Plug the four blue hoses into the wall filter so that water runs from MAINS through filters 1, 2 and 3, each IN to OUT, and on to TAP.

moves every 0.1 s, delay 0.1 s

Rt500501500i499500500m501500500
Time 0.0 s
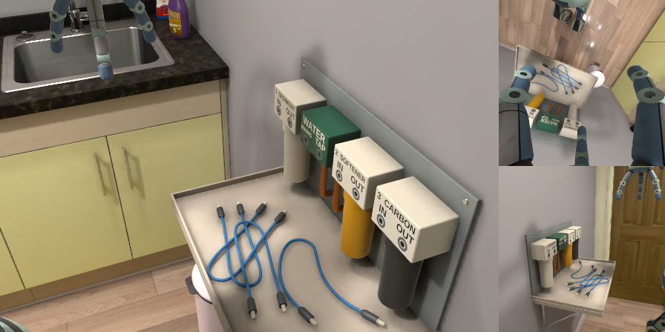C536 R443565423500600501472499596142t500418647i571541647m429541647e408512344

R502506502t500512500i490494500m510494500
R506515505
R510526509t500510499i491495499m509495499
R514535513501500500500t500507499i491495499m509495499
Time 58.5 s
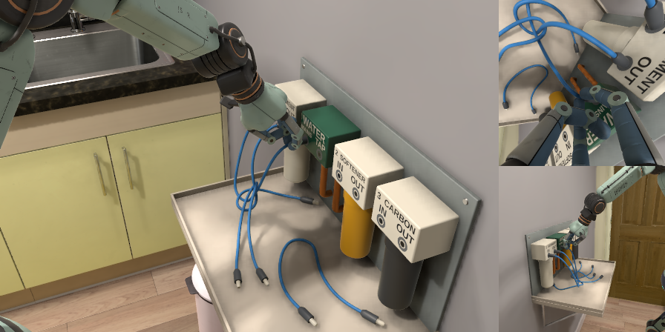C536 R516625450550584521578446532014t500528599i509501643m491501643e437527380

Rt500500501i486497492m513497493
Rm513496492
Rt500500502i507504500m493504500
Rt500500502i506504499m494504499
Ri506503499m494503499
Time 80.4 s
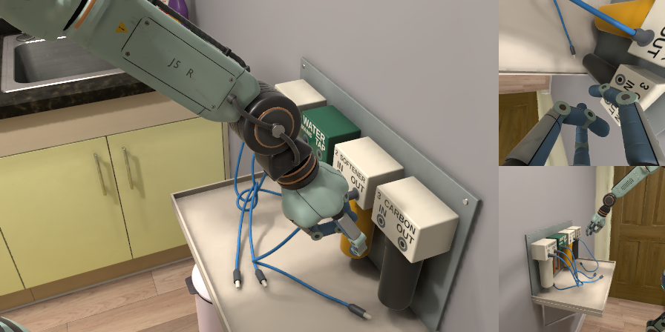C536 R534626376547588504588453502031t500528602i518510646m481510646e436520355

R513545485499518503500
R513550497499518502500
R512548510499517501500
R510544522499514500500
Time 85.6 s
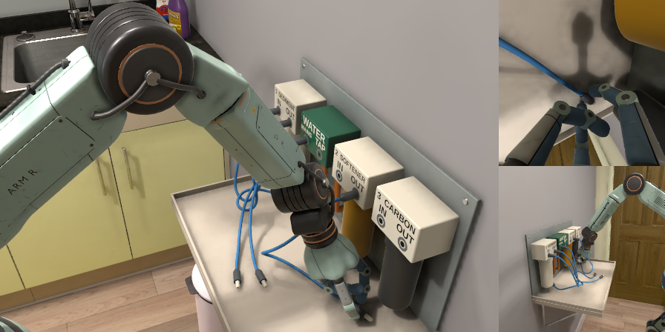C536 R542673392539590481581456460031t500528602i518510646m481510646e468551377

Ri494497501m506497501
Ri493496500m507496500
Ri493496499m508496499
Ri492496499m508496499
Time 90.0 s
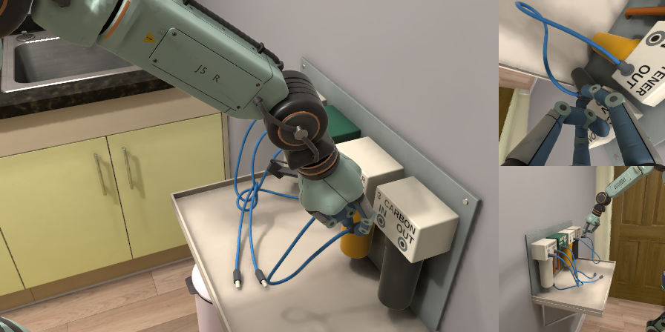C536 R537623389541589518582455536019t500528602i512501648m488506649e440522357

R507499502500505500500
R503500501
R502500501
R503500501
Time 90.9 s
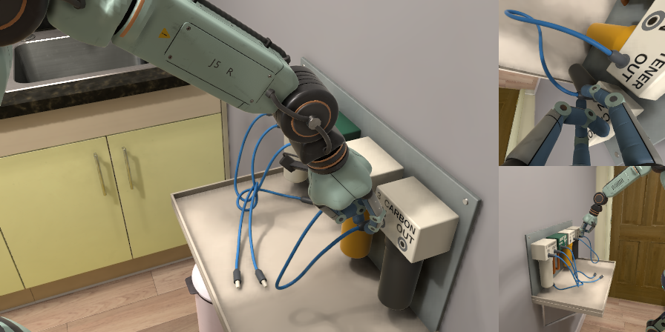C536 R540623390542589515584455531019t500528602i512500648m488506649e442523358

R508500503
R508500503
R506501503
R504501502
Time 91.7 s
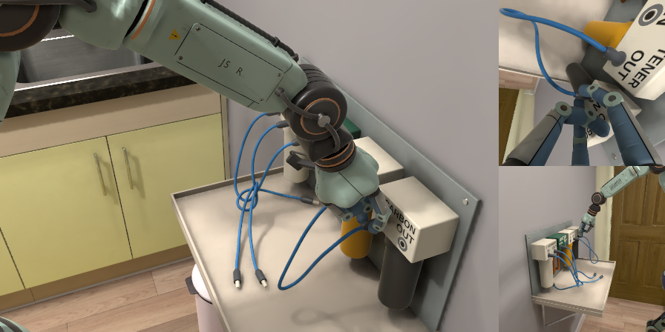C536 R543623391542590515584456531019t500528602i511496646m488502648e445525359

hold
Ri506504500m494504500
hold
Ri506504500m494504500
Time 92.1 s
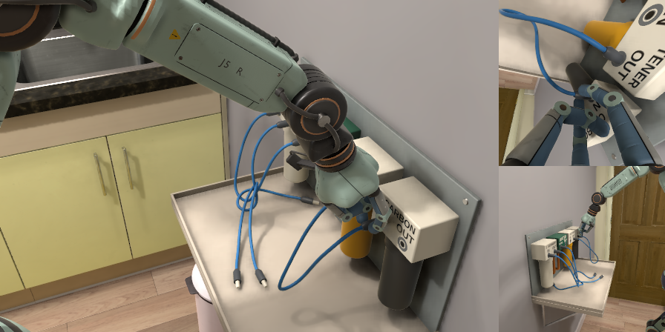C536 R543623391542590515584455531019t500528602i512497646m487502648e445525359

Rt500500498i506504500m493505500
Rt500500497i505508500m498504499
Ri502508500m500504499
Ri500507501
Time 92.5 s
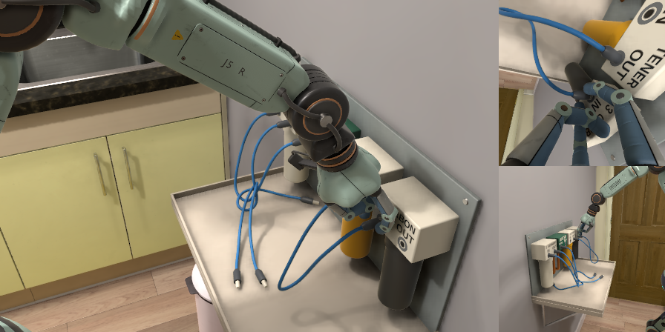C536 R544623392542589515584455531030t500528600i519504646m480508647e445525359

Rm501502500
Rt500500501
Rt500500502i499501500
hold
Rt500500502
R499500500
R494502498502499497500
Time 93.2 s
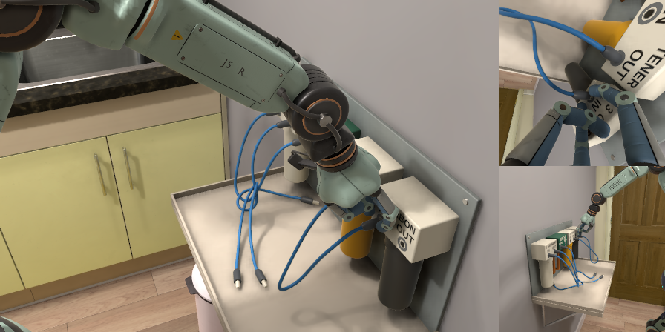C536 R544623392542589515584455531031t500528601i518510647m482510647e445525359

R489505495503497493500t500500501
R487506494503497493500
R489505495502498494500
R494503497
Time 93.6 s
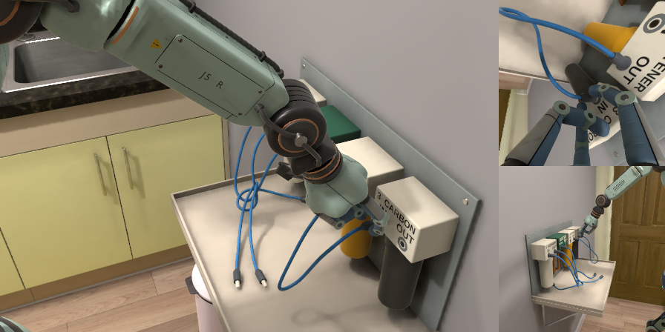C536 R540625390548585520579448532031t500528602i518510647m482510647e441523357

hold
hold
Ri493496500m507496500
Ri489494496m512493495
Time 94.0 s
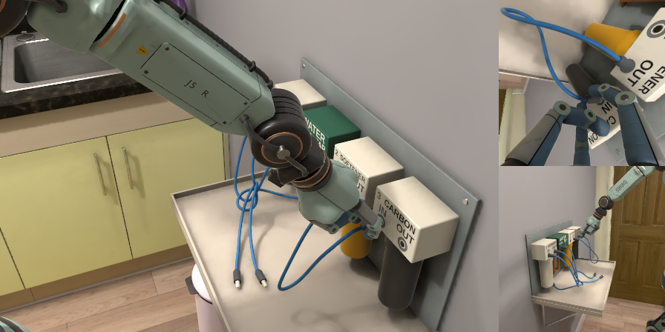C536 R539625389550584521578446532029t500528603i517510647m483510647e440522357

Ri488493495m512493495
Ri488493494m513493493
Ri488494493m512494493
R499500499i487494493m513495492
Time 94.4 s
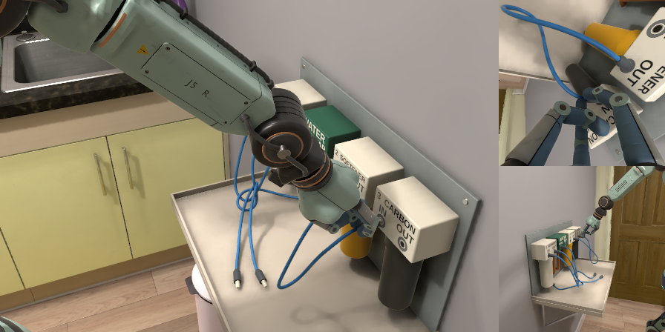C536 R539625390550584521578446532016t500528603i509504644m491504644e440522357

R499500499i488496493
Ri489497494m512496493
Rt500500497
Ri490497494m511497494
hold
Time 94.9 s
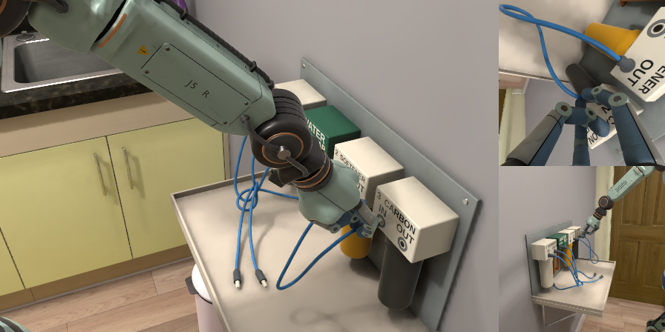C536 R539625389550584521578445532015t500528601i509503644m491503644e440522357

hold
R503499502
R507499503
R509499504
R510500504t500500502m510501496
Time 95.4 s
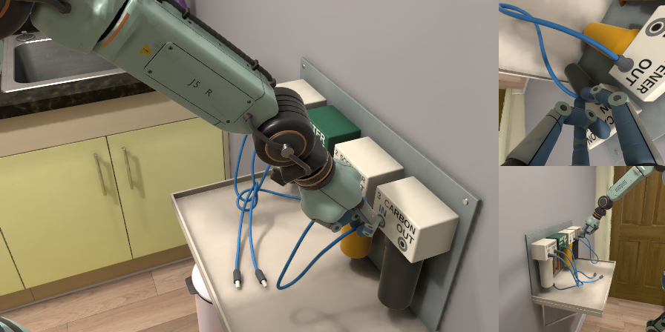C536 R540625390550584521578446532015t500528600i510499642m491499642e441523357

R512500505i490503497m509503497
R513500505i491505498m509506498
R515500505t500500498i491508499m508508499
R515501506i489506497m511506497
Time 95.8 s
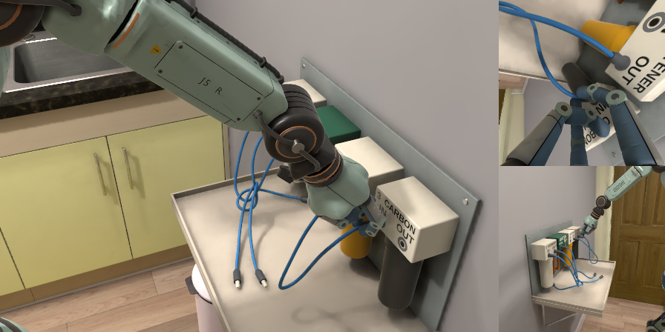C536 R542625391550584521578446532017t500528602i509494641m491494641e443524358

R513501505
hold
hold
hold
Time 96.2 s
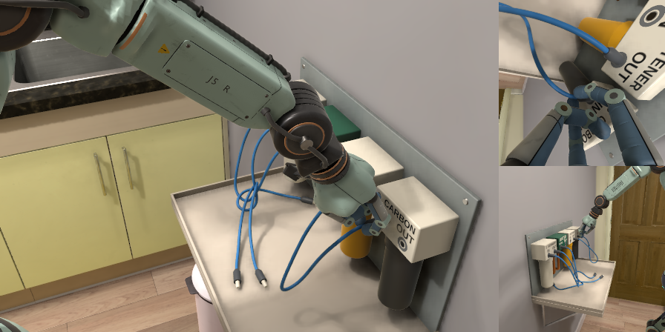C536 R544624392550584521578446532021t500528599i509490638m491490638e444525358

R505502502
R501502501
R498503499
R496503498
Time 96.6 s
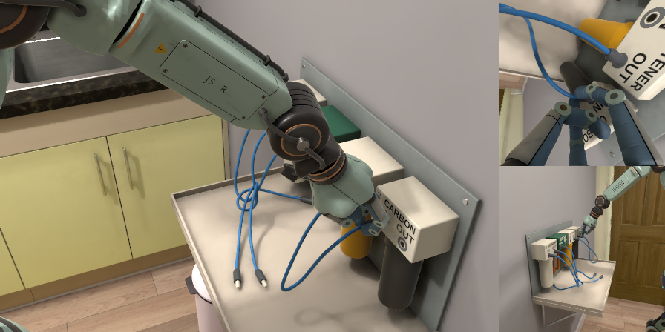C536 R543624391550584521578446532018t500528599i509493640m491493640e443524358

R494502498
R493502498t500499499
Ri488500495m512500495
Ri488497493m513498493
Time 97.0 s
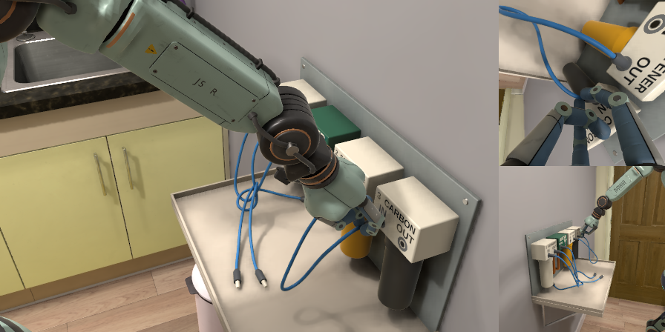C536 R541625390550584521577445532014t500527599i509502643m491501643e441523357

Rt500500501i487496492m514496492
hold
Rt500501502i506504500m494504500
Rt500501502
Rt500501502i506504499m494504499
Ri506504499m494504499
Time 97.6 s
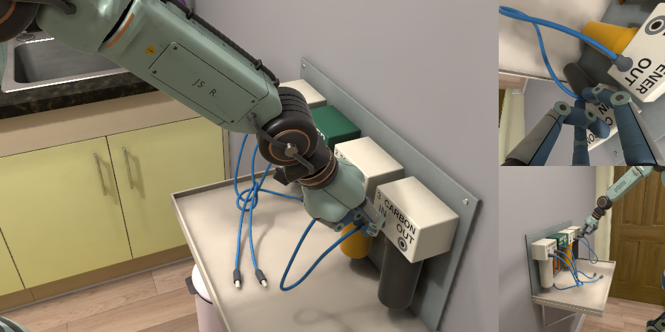C536 R541625390550584521578446532019t500528601i512504643m488503643e441523357

Rt500499498i506505502m494505502
Ri504504504m496505504
Ri501503503m499503503
Ri500502502m500502502
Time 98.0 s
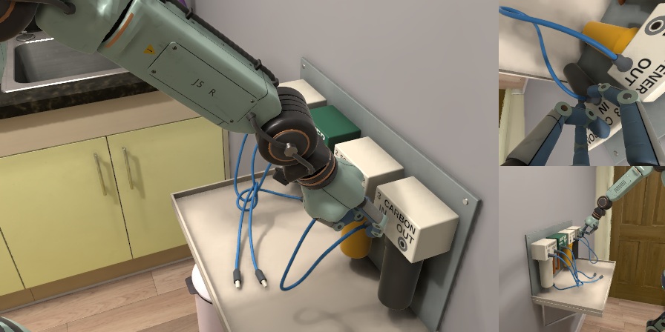C536 R540625390550584521578446532030t500528600i519509644m481509644e441523357

Ri499501501
Rt500500501
Rt500501501
Rt500501502
Rt500501502
R498499500
R492494499t500500501
R485490499500501501500
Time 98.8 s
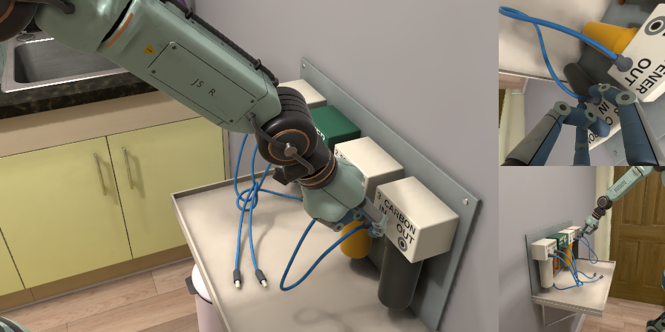C536 R540625390550584521578446532031t500528602i518511646m481511646e441522357

R479492501501507503500
R477496504502513506500
R480500506502516507500
R483502505502517507500
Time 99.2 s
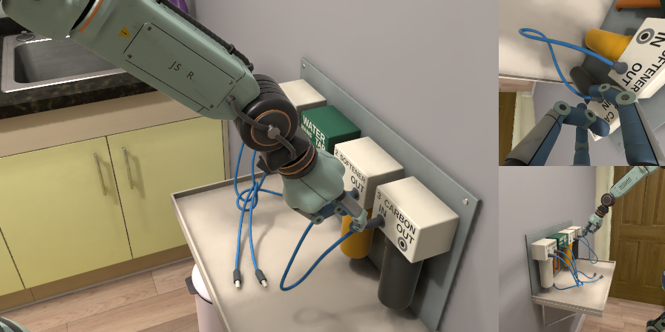C536 R532622391548586517583449523031t500528602i518511646m481511646e434519356

R484504505502517507500
R484505506502517506500
R484506506502518506500
R483507507501518506500
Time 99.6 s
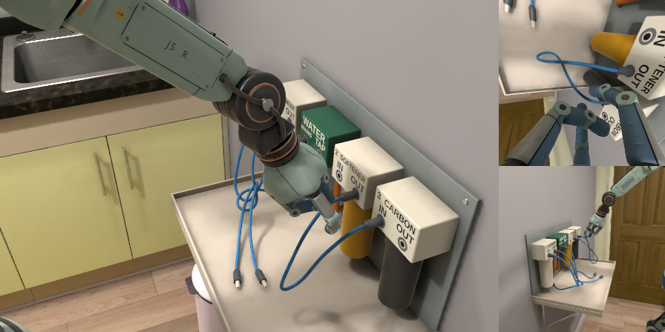C536 R523624393542590507591458496031t500528602i518511646m481511646e432519358

R482509508501518505500
R481510508501518505500
R480510508501518505500
R479511509500518504500
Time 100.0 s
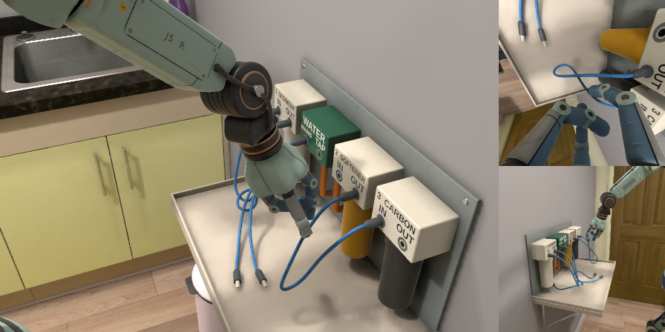C536 R516627395537593499590464474031t500528602i518511646m481511646e432519361

R479512510500518503500
R479513510500518503500
R479514510499518503500
R481513509499518503500
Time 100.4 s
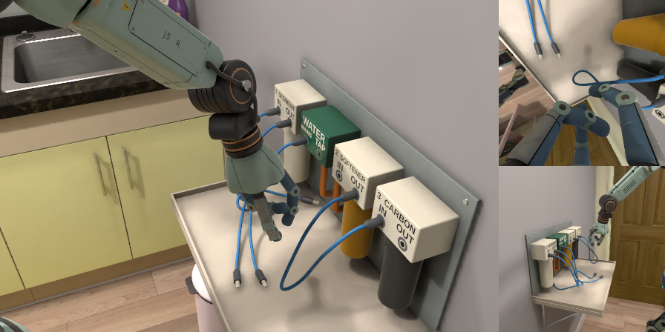C536 R507633399530595489581469450031t500528602i518511646m481511646e433520365

R483514508499518502500
R484514508498518502500
R485514508498518502500
R487514508498518501500
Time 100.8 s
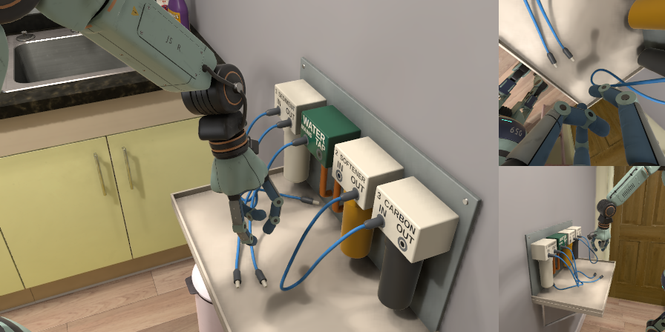C536 R498639402523595480566470431031t500528602i518511646m481511646e435523370

R489514507498518500500
R490514507497518500500
R491514506497518500500
R492515506497518500500
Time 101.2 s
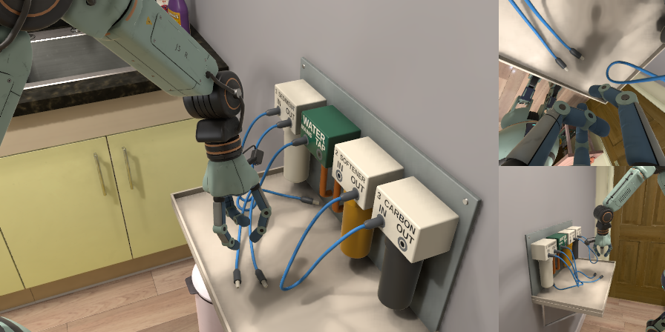C536 R492646406514594470541467415031t500528602i518511646m481511646e440529379

R493516506496518499500
R494519506496517499500
R496523506496515499500
R498525505497512498500
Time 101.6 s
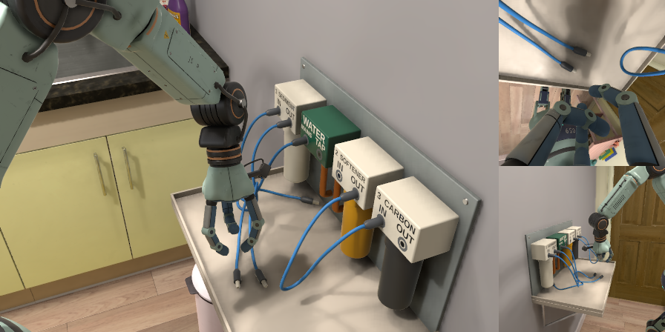C536 R489652408507593463520462410031t500528602i518511646m481511646e444534384

R500523504498507499500
R502517503499503500500
R502509501
R501503500
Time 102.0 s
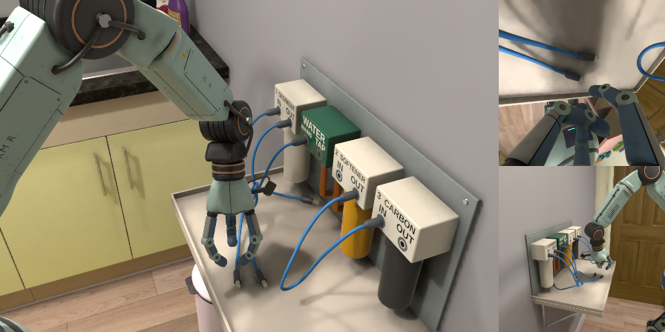C536 R489662410503591459508459409031t500528602i518511646m481511646e449542391

hold
hold
hold
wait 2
R501507504501500500500
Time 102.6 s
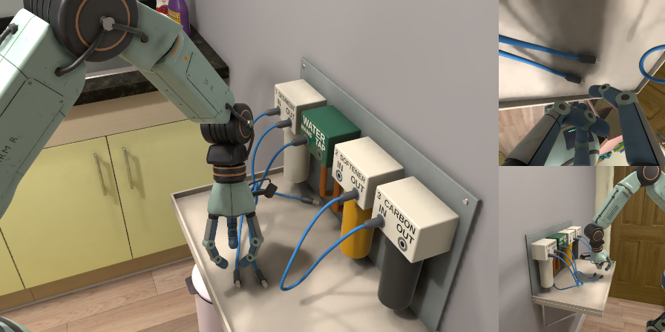C536 R489663410503591459508459409031t500528602i518511646m481511646e449541391

R502514509
R503518509502500500500
R502520508503500500500
R501517504
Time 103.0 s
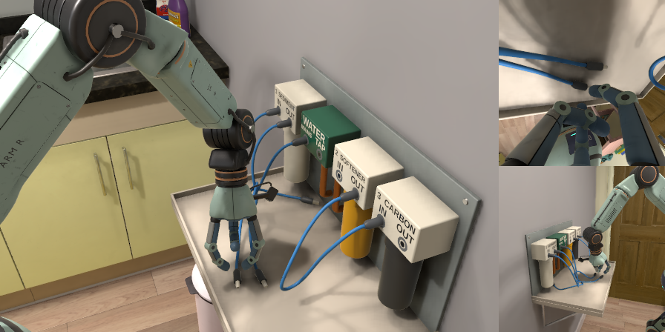C536 R490668413503592460508460409031t500528602i518511646m481511646e451545393

R500513501
R500507500
hold
hold
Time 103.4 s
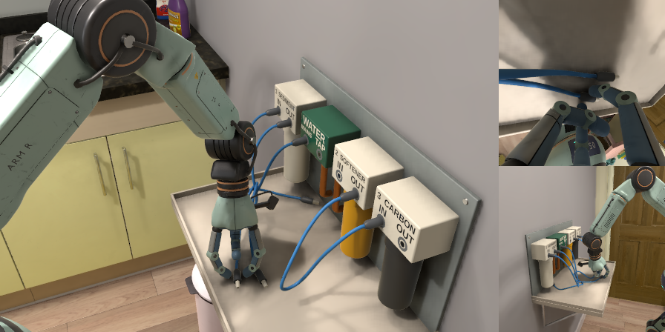C536 R490674414503592462508462408031t500528602i518511646m481511646e453548395

hold
Ri494496501m506496501
hold
Ri494496501m506497501
Ri494497499m507496499
Ri492496498m508496499
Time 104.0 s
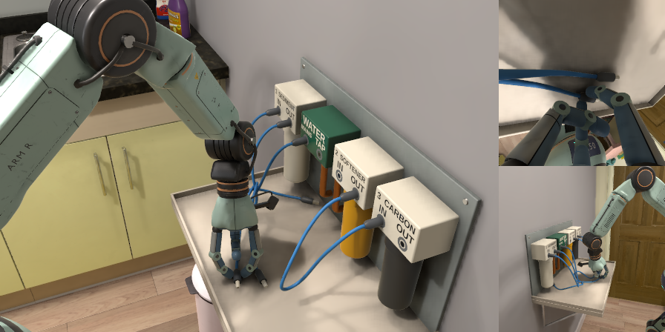C536 R490674414503592462508462408024t500528602i513507648m486508648e453548395

Ri490495497m508496499
Ri490496497m510497498
Ri488495495m513496495
Ri485495493m516496493
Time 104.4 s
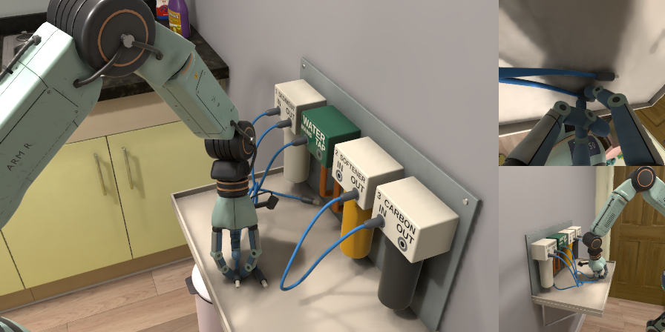C536 R490673414503592462508462408022t500528602i512506649m487506649e453548395

hold
hold
hold
R501491501
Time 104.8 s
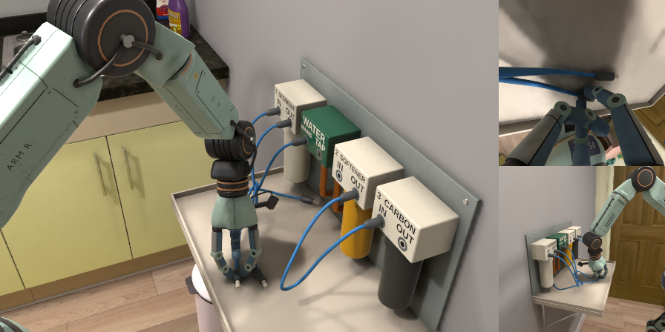C536 R490673414503592462508462408021t500528602i512506649m487506649e453548395

R502479502
R503469503502496500500
R505464505503490501500
R505467505503485503500
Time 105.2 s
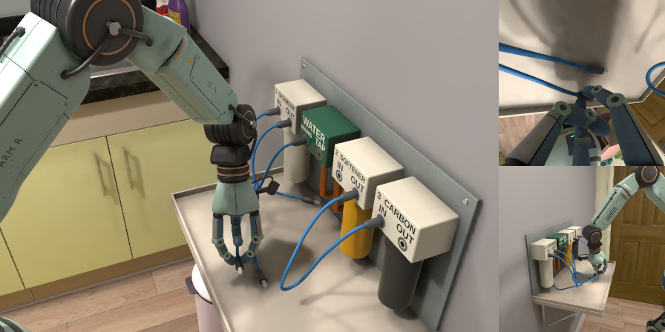C536 R491663415505593464512464408020t500528602i512504648m488505649e450543392

R505476505503483503500
R505481505504482502500
R505483505504481502500
R506483505503481502500
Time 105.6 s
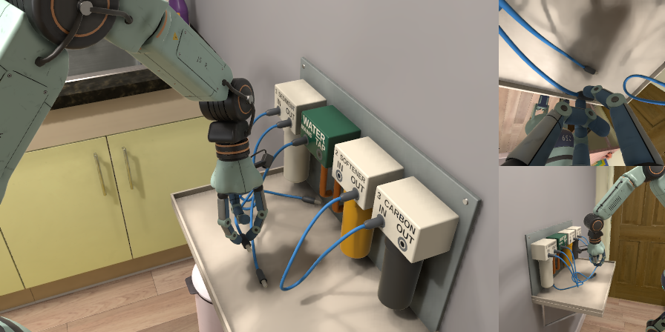C536 R494652417510595471537469412020t500528602i512504648m488505649e445536387

R506484506503481502500
R506484506503481501500
R507483506503481500500
R508483507503481500500
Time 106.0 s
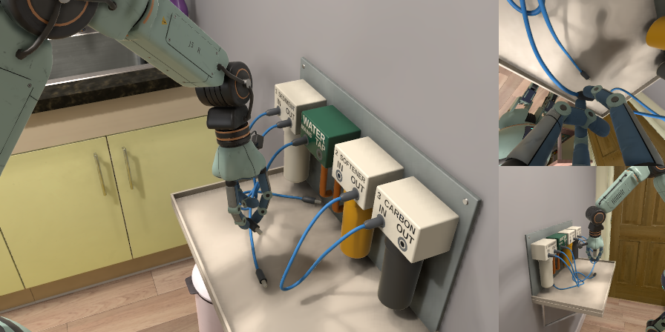C536 R496645420516597479562474426020t500528602i512504648m488505649e442531383

R508483508502481500500
R508484508502481500500
R508484508502481499500
R509485508501481499500
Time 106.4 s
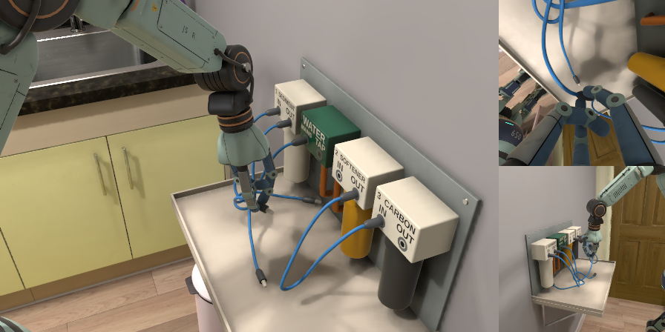C536 R501637424522597489583476450020t500528602i512504648m488505649e438527378

R508486508501481498500
R508487507501481498500
R508488506501482498500
R508489507501481497500
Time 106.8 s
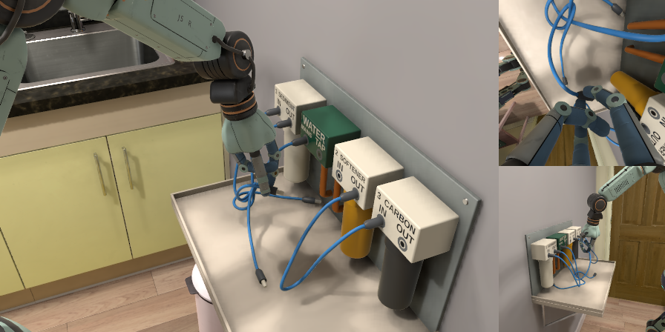C536 R504631427526597496592474472020t500528602i512504648m488505649e437526376

R508490507500481496500
R508491506500481496500
R508491506500481496500
R507493505499482496500
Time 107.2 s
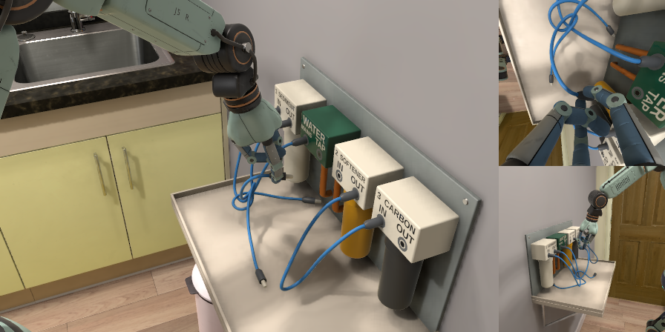C536 R507627430531595505595469499020t500528602i512504648m488505649e436524374

R508494505499482495500
R509494506499481495500
R510495506499482495500
R513498507500487496500
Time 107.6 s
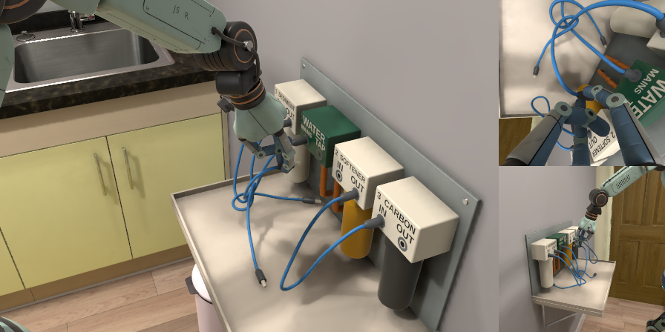C536 R511624433536593512589462526020t500528602i512504648m488505649e435523372

R513501507500493498500
R509501504
R504500501
R501500500500500499500
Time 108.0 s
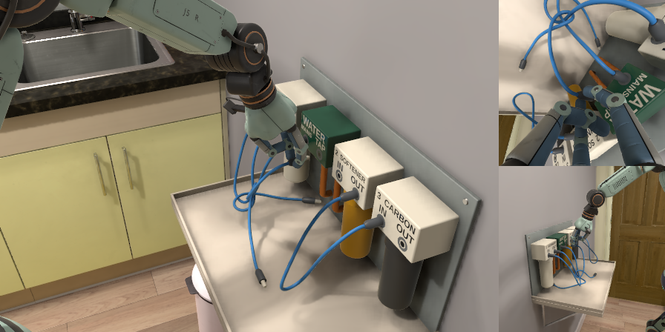C536 R516624436537592516585460534020t500528602i512504648m488505649e437525373

hold
hold
hold
hold
R504499501500501501500
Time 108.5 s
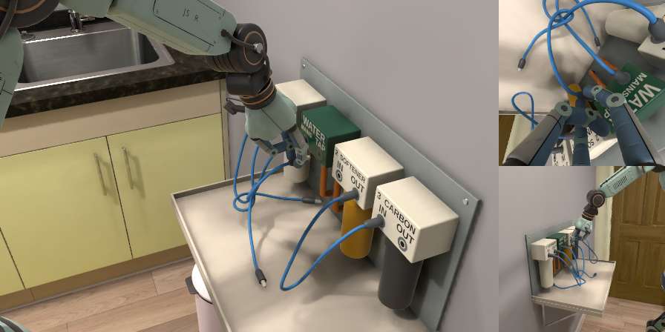C536 R516624436538591516585459534020t500528602i512504648m488505649e437525373

R509498503499502501500
R510498504499502501500
R508499503
R505500501
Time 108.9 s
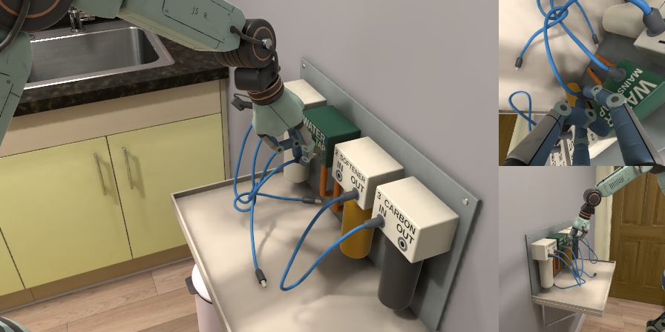C536 R520623437537592514586461533020t500528602i512504648m488505649e440527375

R503499501
R503499501
R503500501
R502500501
